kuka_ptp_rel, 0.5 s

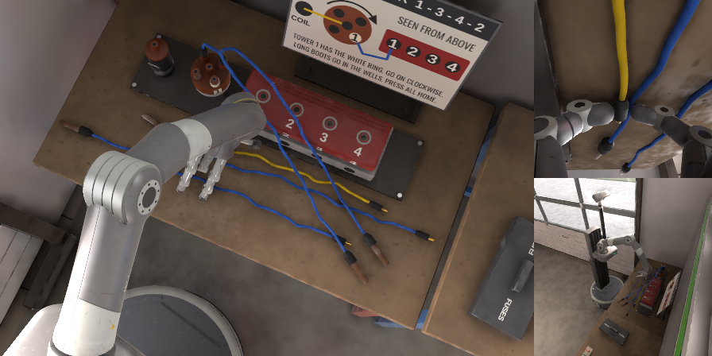R joints -22 62 -19 82 28 68 117, 620 190 6, -22 33 -92, -91 -40 8, 18, tips 0 -22 157, 30 124 157, 0 19 161, -30 124 157. Torso joints 802. Base. Camera 360 -190 1507, 19 13 -97, 58 -81 0

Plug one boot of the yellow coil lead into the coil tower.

PTP_REL {A1 0.00, A2 0.07, A3 0.00, A4 -0.11, A5 -0.03, A6 0.06, A7 0.03}
GRIP(1.0)
SET_thumb({thumb_x 0.0, thumb_y -3.8, thumb_z -0.1})
SET_middle({middle_x 0.0, middle_y -6.6, middle_z -0.2})
